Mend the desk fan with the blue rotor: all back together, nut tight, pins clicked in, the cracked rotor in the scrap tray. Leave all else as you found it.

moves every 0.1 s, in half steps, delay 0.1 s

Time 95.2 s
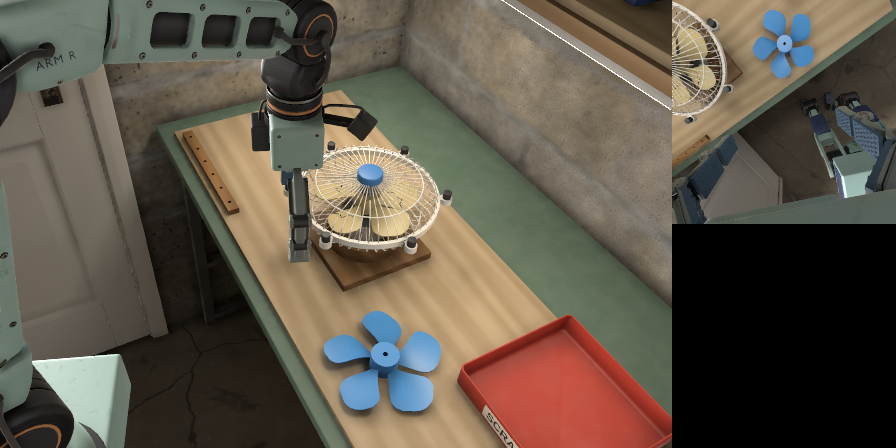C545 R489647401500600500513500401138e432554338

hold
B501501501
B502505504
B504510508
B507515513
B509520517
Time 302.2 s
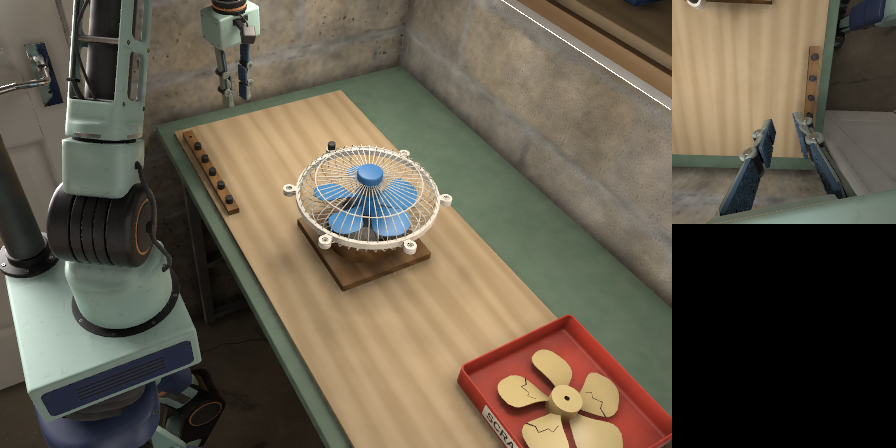C545 R451678524500600500430500428030e432571447

R420562533502486500500
R428574531502484500500
R444586525500484500500
R460594518500486502500
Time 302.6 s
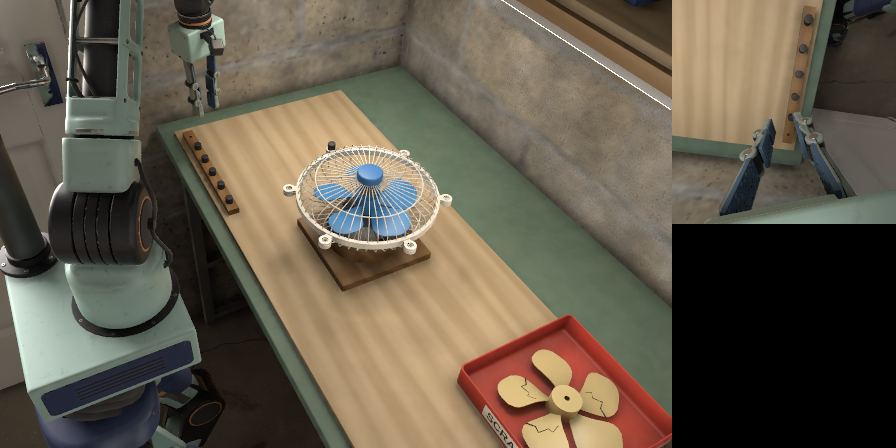C545 R434691532501600500439500421030e427578456

R476584510502488502500
R490562504502492500500
R496536500502496500500
hold
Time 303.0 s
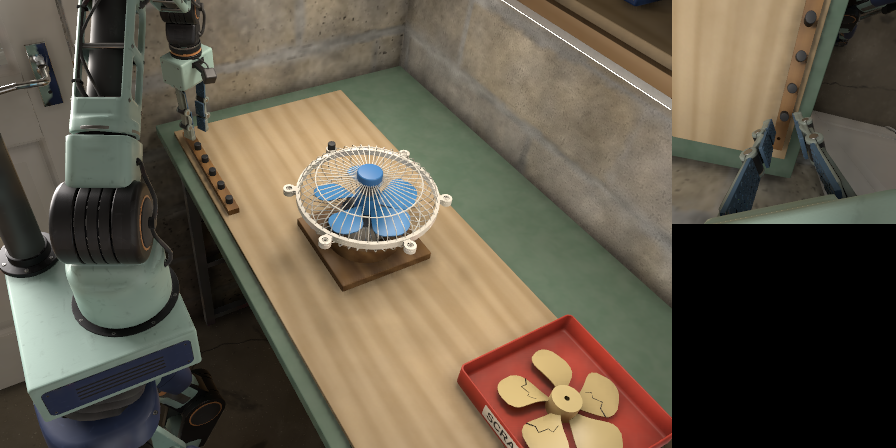C545 R428707535500600500446500416030e425587464

R502502500
hold
hold
R500514500
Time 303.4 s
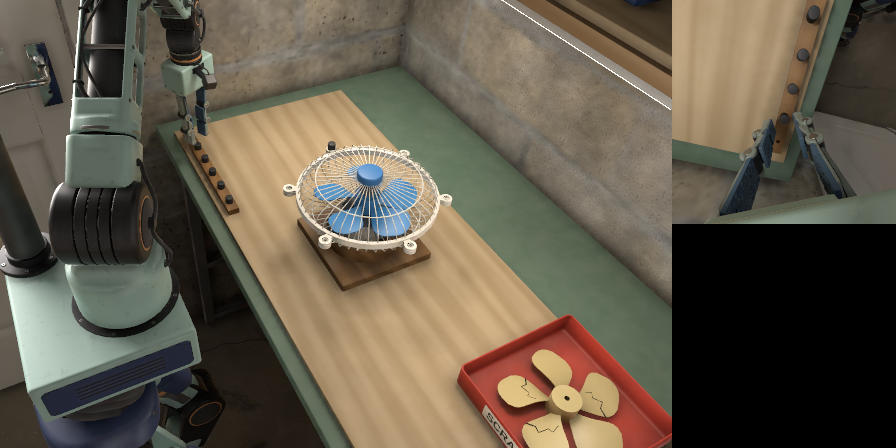C545 R428711535500600500447500415030e425588464

R500526502
R500534502
R500530500
R500518500
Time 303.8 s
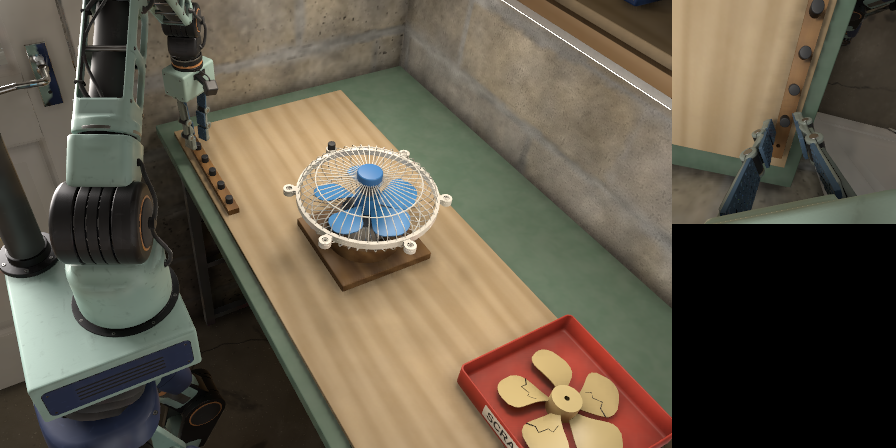C545 R428715535500600500447500416030e425590466

R500506500
hold
R500500500500498500470
hold
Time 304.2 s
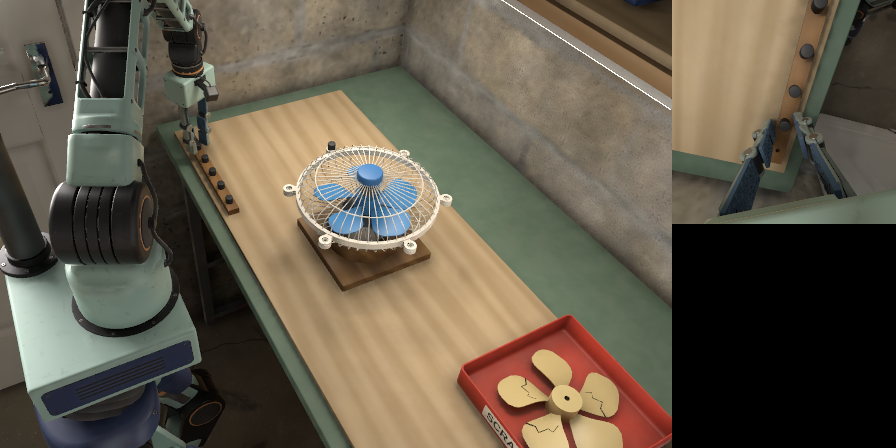C545 R428718535500600500447500416030e425592467

R500500500500500500500
hold
hold
hold
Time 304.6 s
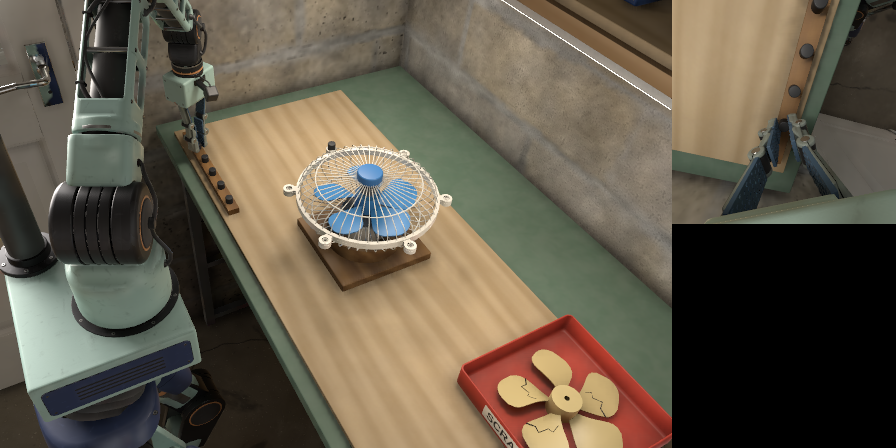C545 R427718535500600500447500415015e425592467

hold
hold
R502480500
R502458500
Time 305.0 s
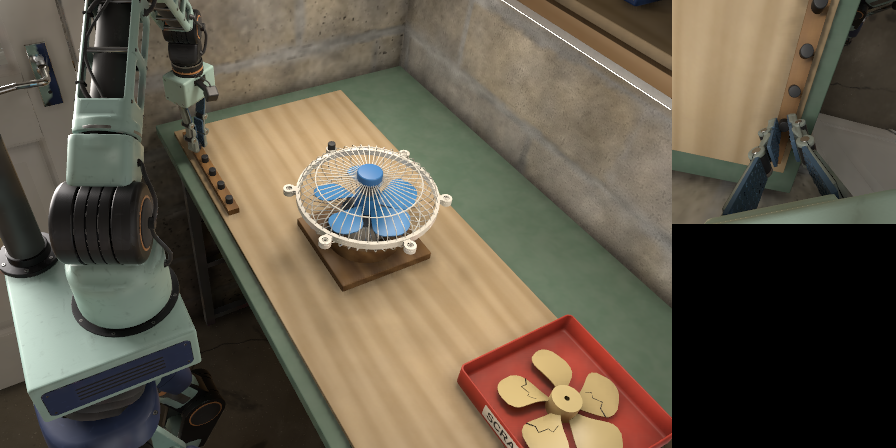C545 R427718535500600500447500415014e425592467

R510430492500504500500
R518412480500506500500
R536406468500508500500
R552414456498510500500
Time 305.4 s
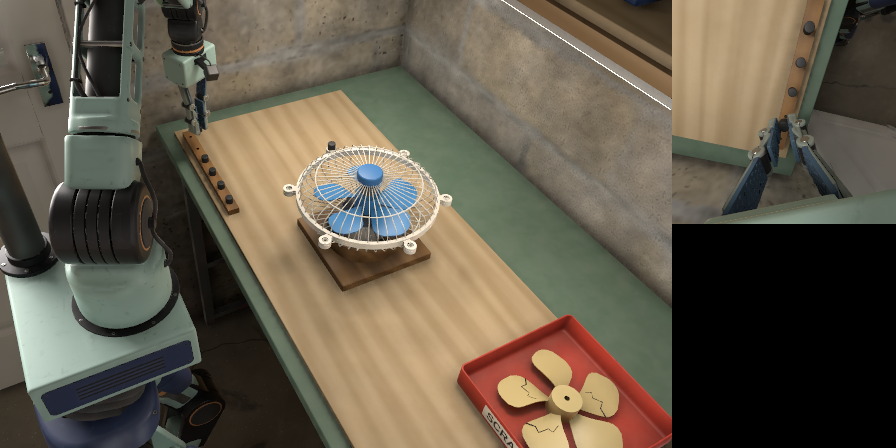C545 R430704534500600501445501416014e425583461

R561430445498510500500
R569440439498510500500
R573450433498510500500
R577458431498510500500
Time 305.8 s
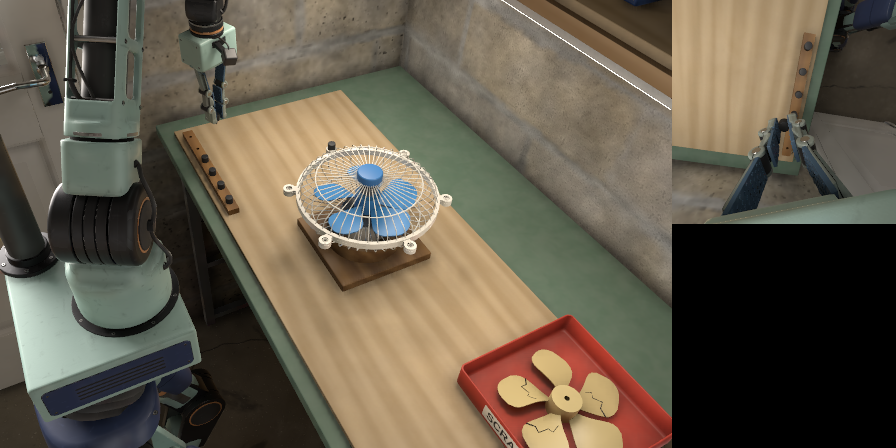C545 R444686520500600501438501421014e430571448

R579464429498510500500
R579470429498510500500
R581476429498510498500
R581478429498510498500
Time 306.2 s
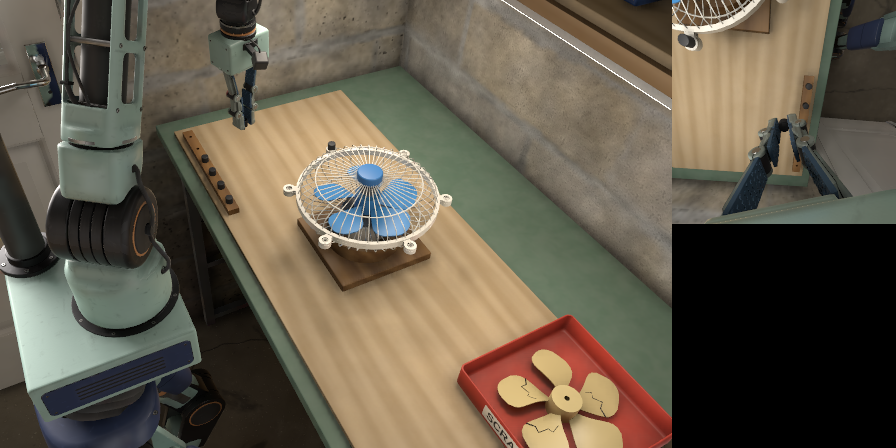C545 R461679505500600501432501426014e435563435

R583480429498510500500
R583484429498510500500
R583488427498510500500
R583488427500510498500
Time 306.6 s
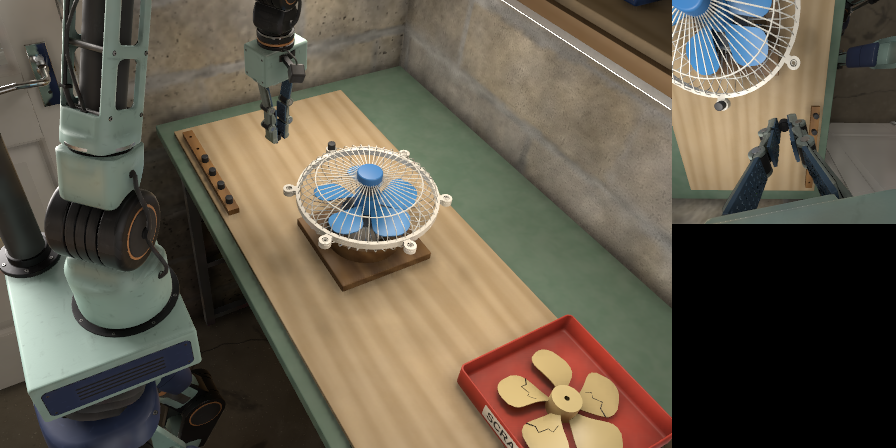C545 R476675491500600501428500431014e439559425

R583490429500510498500
R581492427498510500500
R583494427498510500500
R583494427500510498500
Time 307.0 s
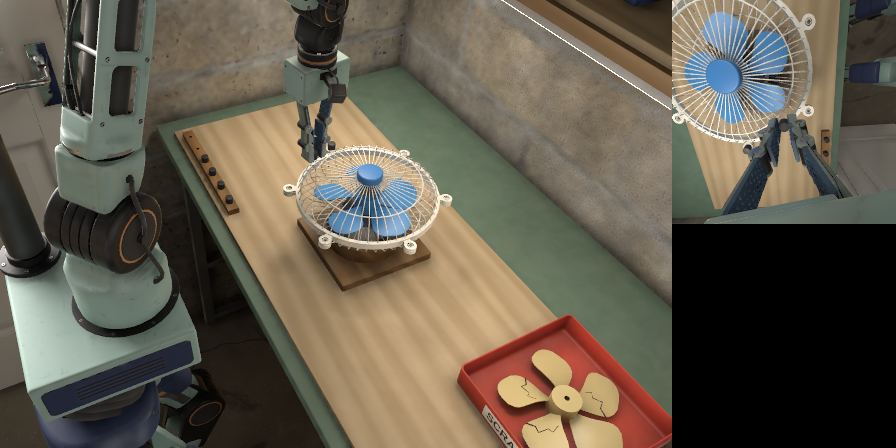C545 R496673472499600500422500437014e442558419

R583496427500512498500
R583498427498512500500
R583498427498510500500
R583500427500510498500
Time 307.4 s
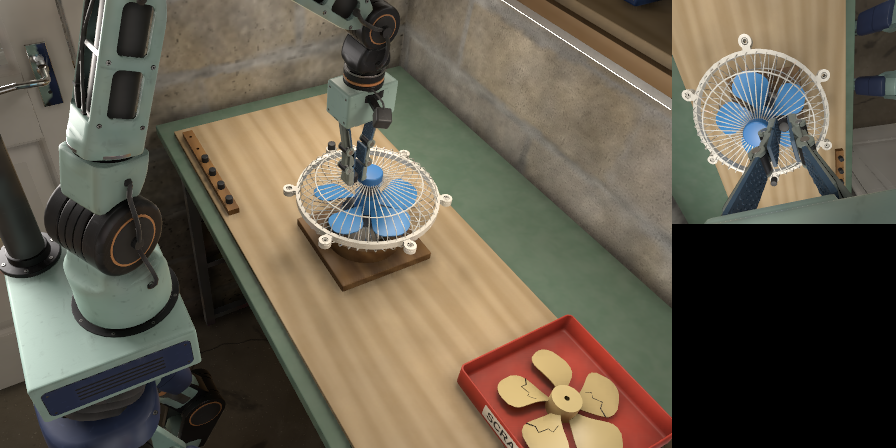C545 R514672456499600500417500444014e448558417

R583502427500510498500
R581508429498510500500
R575520435500508500500
R563530445500508498500
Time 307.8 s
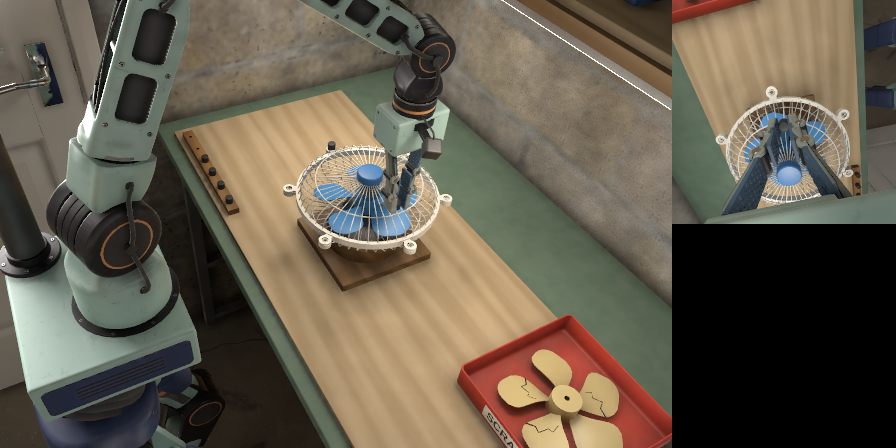C545 R531673440499600500413499450014e457561417

R538536468500506498500
R512536490498504498500
R500524500
hold
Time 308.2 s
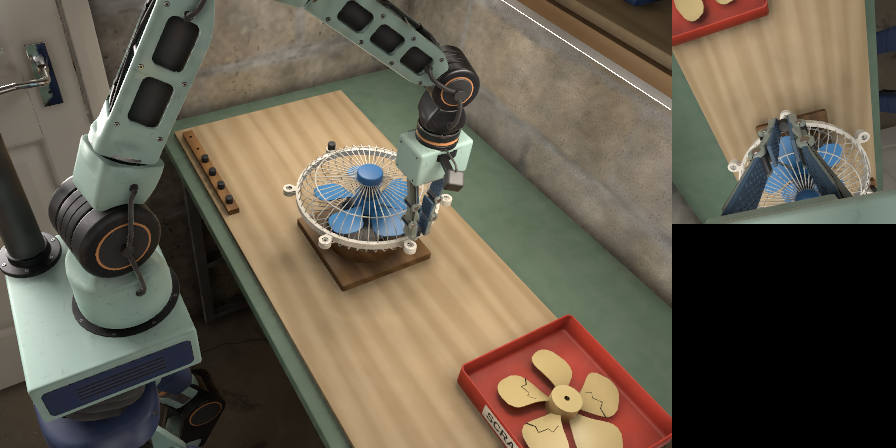C545 R538681434500600500411500454014e465565419

hold
hold
R496506504
R492512504
R494516504
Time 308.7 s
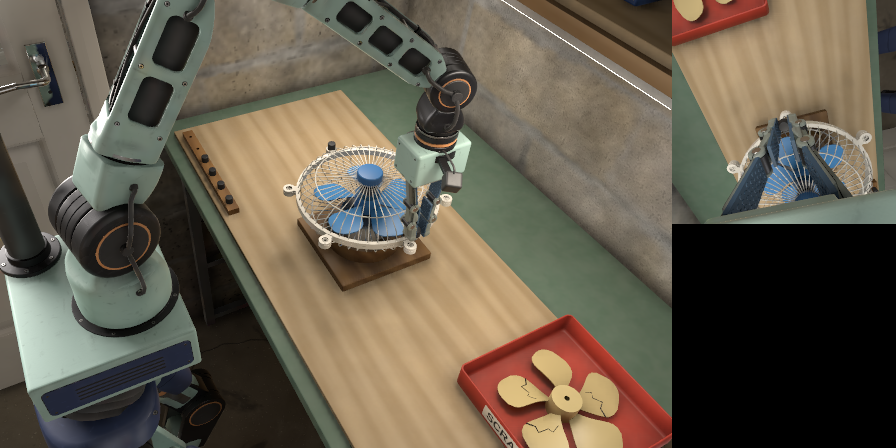C545 R538681434500600500411500454014e465565420

R498516502
R500514500
R500512498
R500510498
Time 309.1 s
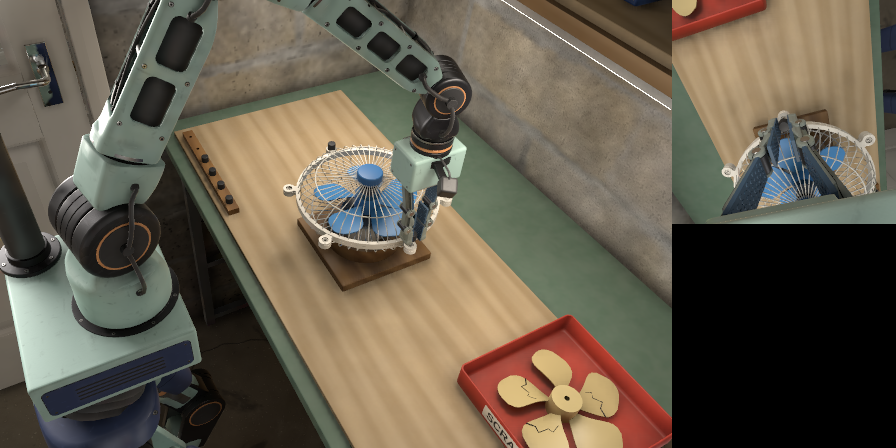C545 R537685435500600500411500454014e466565421

R500510500
R500510500
R500512500
R500512500
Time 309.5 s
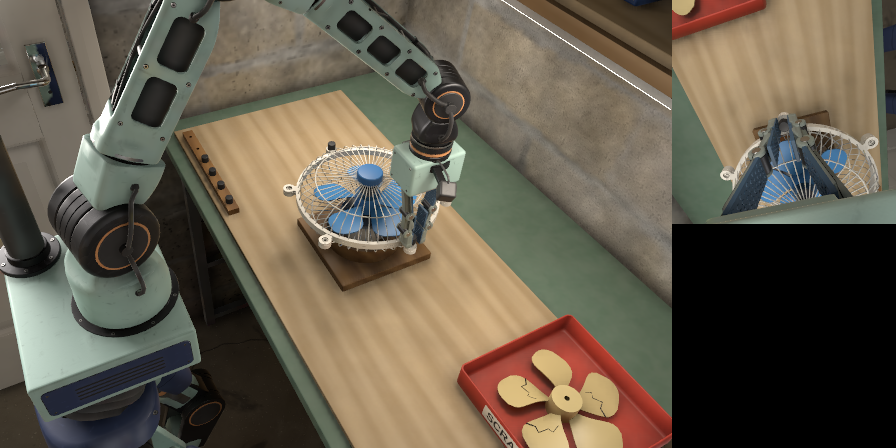C545 R537686435500600500411500454014e466566421

hold
hold
R500512500
R500516500
R500520500
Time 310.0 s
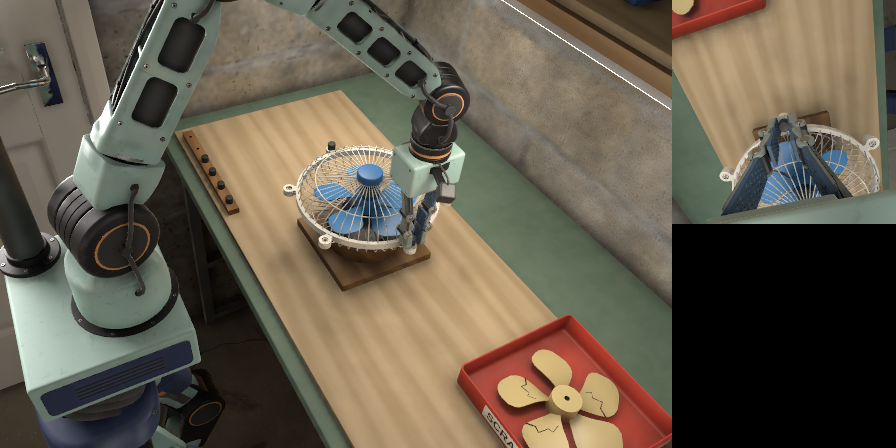C545 R537687435500600500411500454014e467566421

R500522500
R500526500
R500528500
R500528500
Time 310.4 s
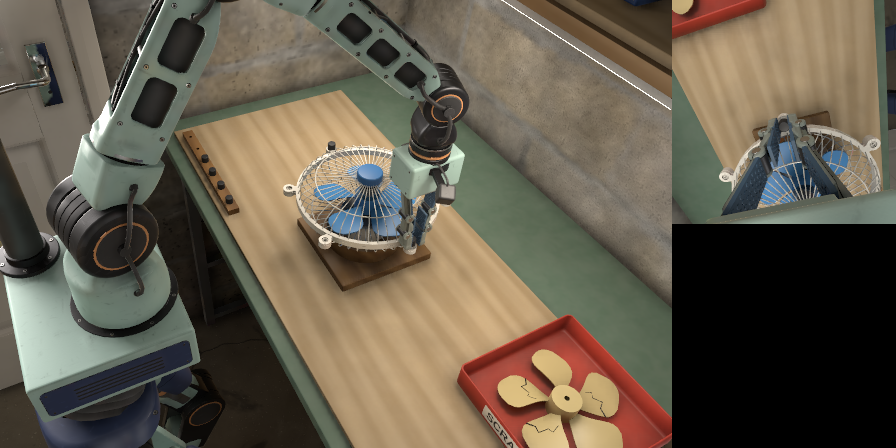C545 R537688435500600500411501454014e467566421

hold
hold
R500514500
R500510500
R500504500
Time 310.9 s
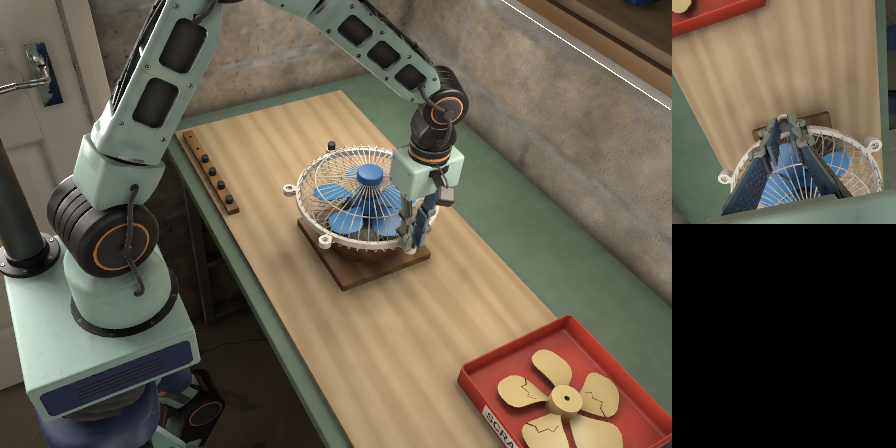C545 R537688435500600500411500454014e467567421

R500500500
R500498500
hold
hold
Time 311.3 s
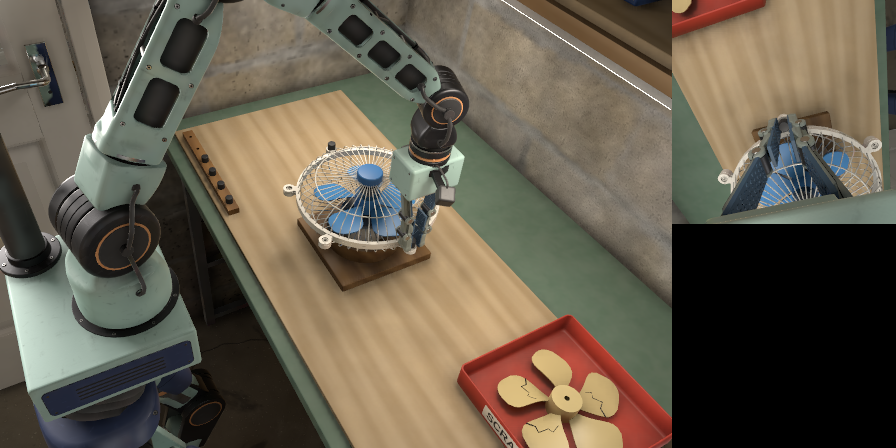C545 R537688435500600500411500454014e467566421

R500498500500500500516
hold
hold
hold
hold
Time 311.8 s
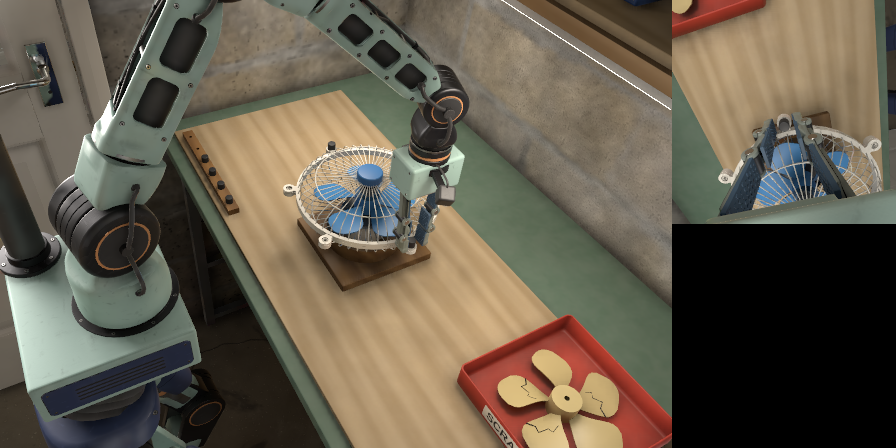C545 R537688435500600500411500454031e467566421

hold
R500490500
R500472500
R494448504500496500500
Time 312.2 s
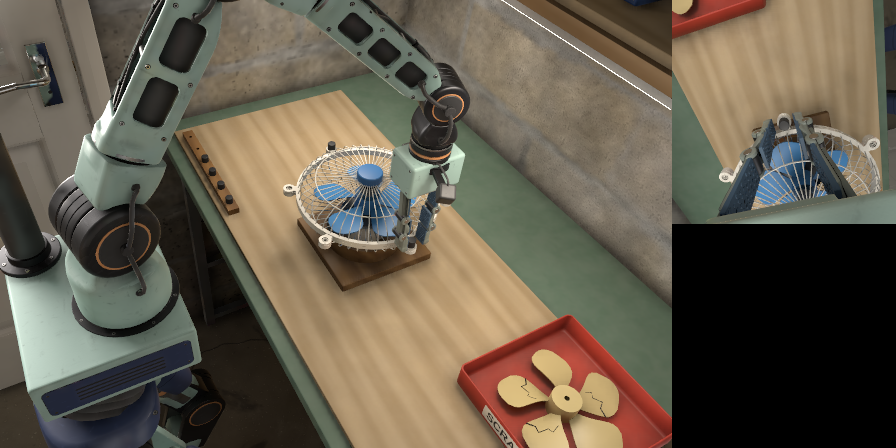C545 R537686435500600500411500454030e466566421

R484426512500488500500
R464428530500482500500
R438448551500480500500
R419474567500480502500
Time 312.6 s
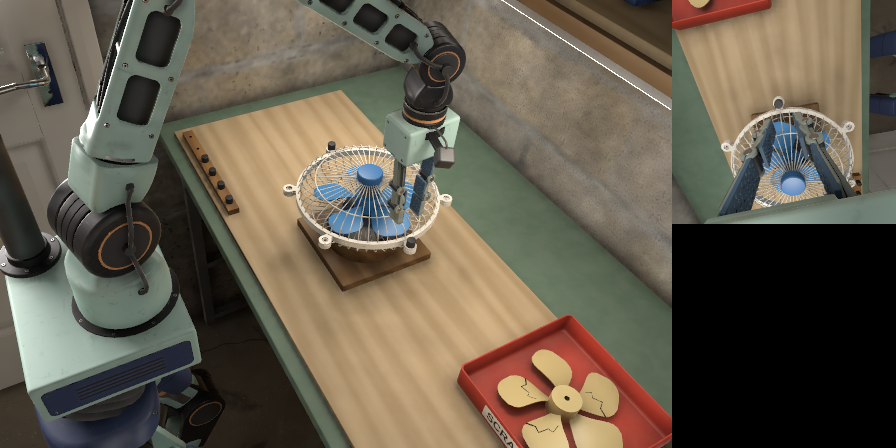C545 R533674438501600500415501447030e459561417

R413490571500480502500
R415498571500478500500
R415502573500478500500
R413504571500480502500
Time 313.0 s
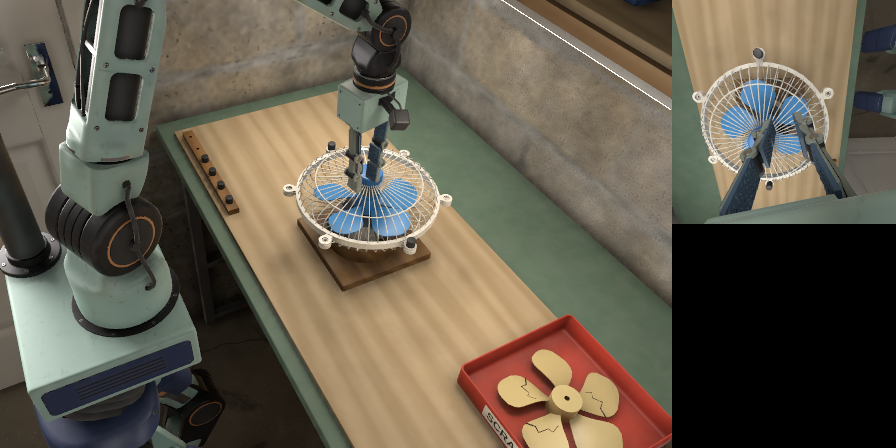C545 R513670455501600500426501433030e448557415

R413506571500480502500
R413506573500478500500
R415506573500478500500
R413508571500478502500
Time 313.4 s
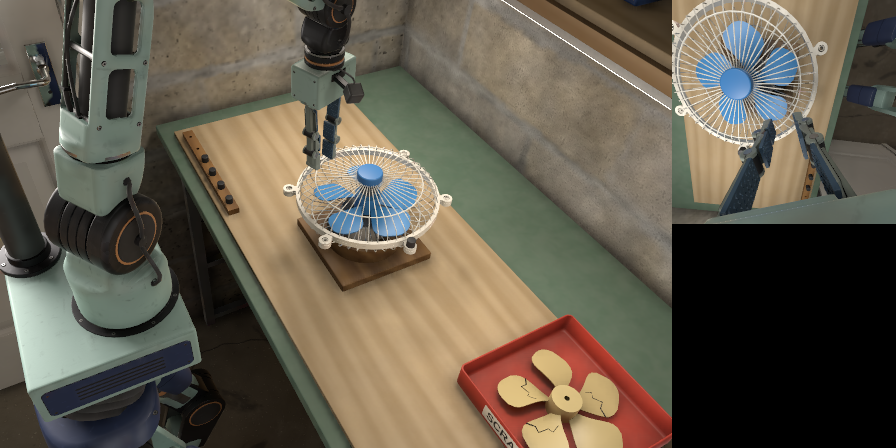C545 R495671471501600500437500422030e443556416

R415512571500480502500
R413514571502480502500
R413516571502478502500
R417518571502478500500
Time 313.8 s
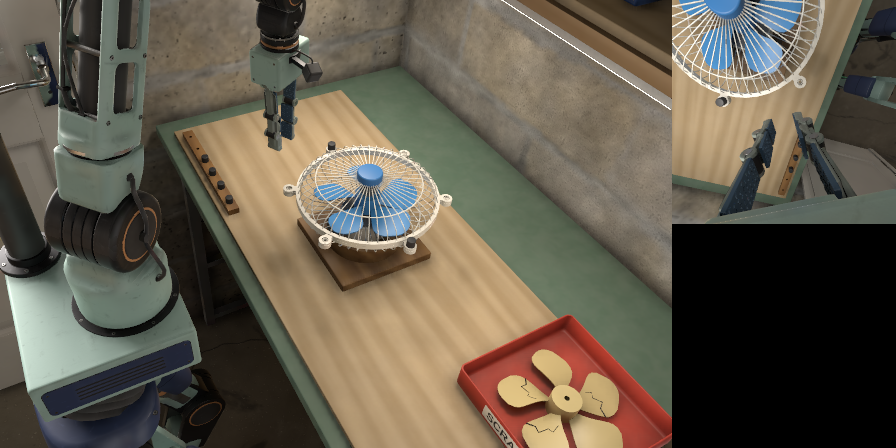C545 R476674487500600500450500413030e440558421

R417522571500480500500
R417526571500480502500
R417532569502478502500
R421538565502478500500
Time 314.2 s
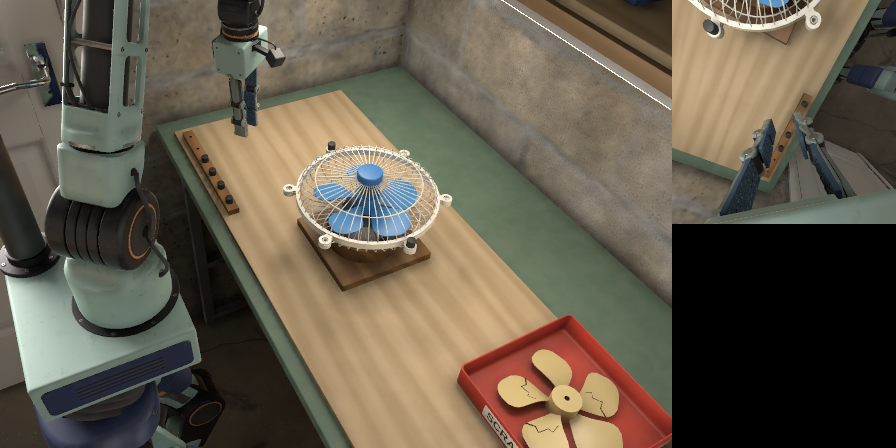C545 R458679502500600499465499406030e437561430

R423544563502480500500
R425554563502480502500
R433566559502480502500
R442578549502480500500
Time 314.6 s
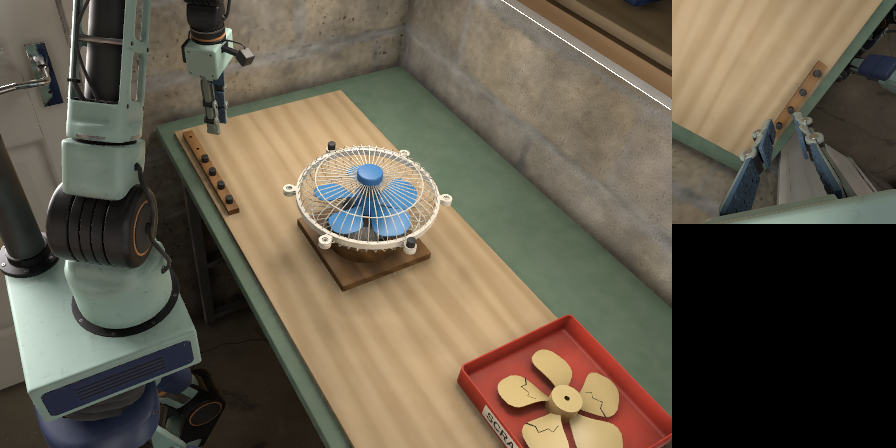C545 R444688515500600500478500402030e434568443

R456588536502480500500
R472582524502482500500
R488564512502488500500
R496538502502494500500
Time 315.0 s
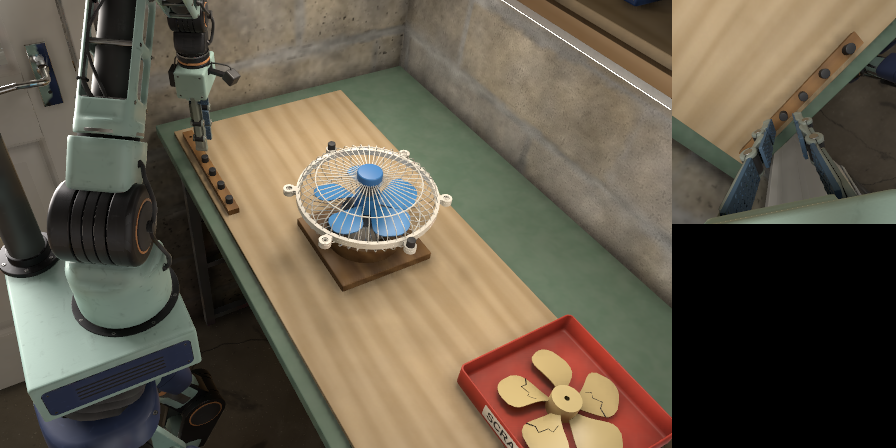C545 R433707524500600500494500400030e432579456

R500516498
hold
hold
hold
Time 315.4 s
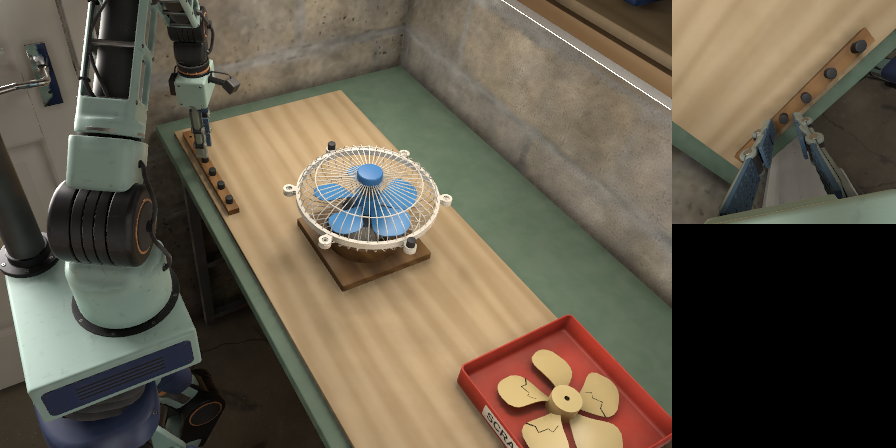C545 R433711524500600500495500400030e432581459

R500514502
R500526502
R500534502
R500530502
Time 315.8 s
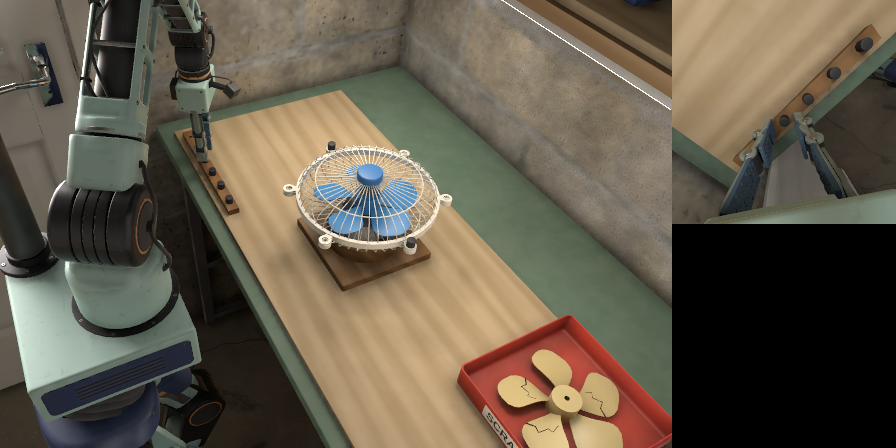C545 R433714524500600500495500400030e432583460

R500518500
hold
hold
R500500500500500500470
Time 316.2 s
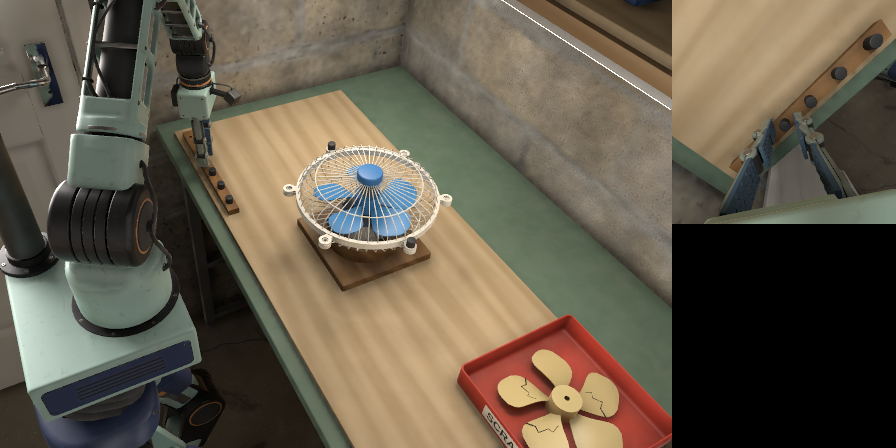C545 R433717524500600500495500400030e432585462

hold
hold
hold
hold
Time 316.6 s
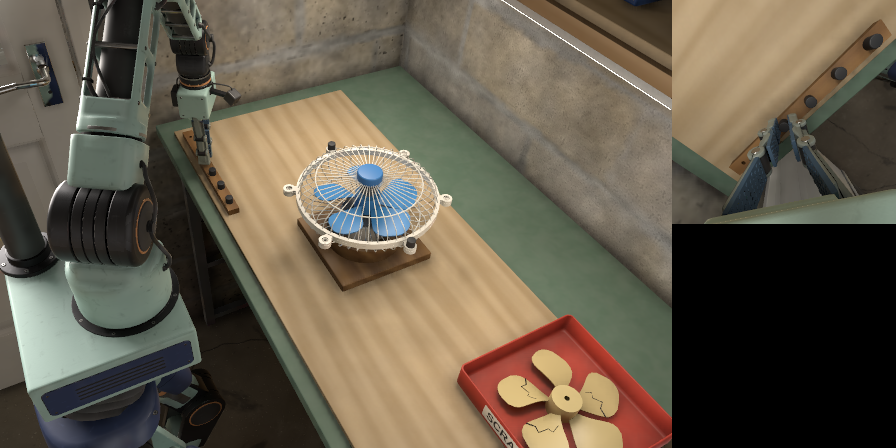C545 R433718524500600500495500400015e432585462

hold
hold
hold
R500482500
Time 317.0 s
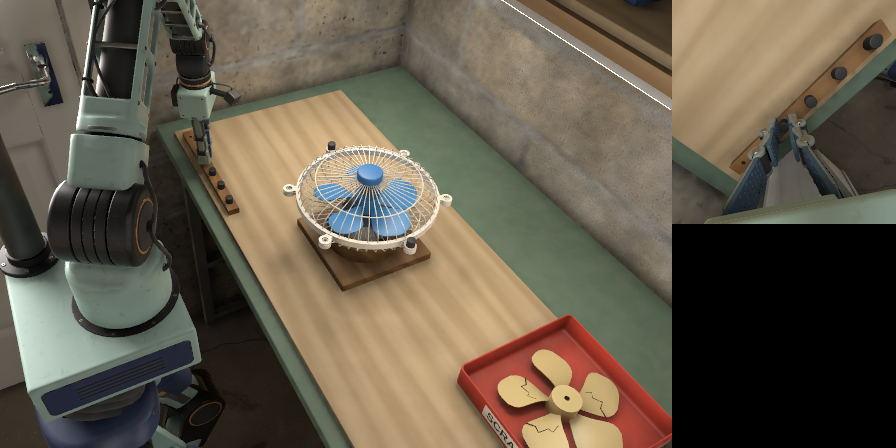C545 R433718524500600500495500400014e432585462

R500460500
R508432496
R518414492
R534406484
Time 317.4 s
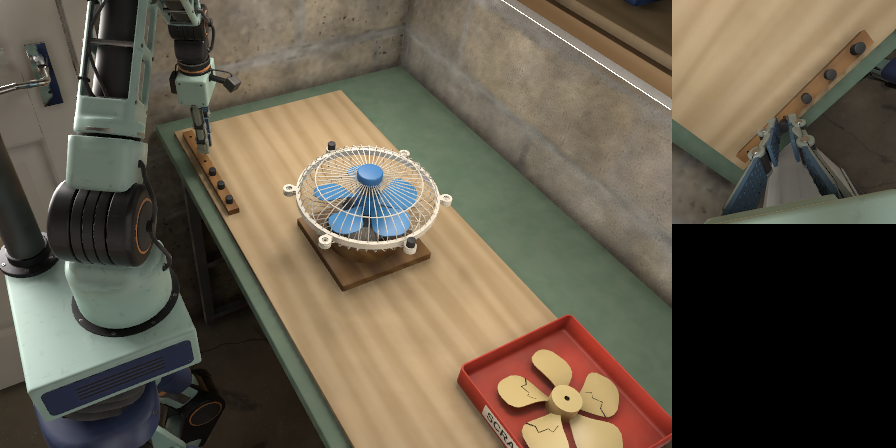C545 R434707524500600501495501400014e432580458

R550410478
R564422471
R574434467
R584444463
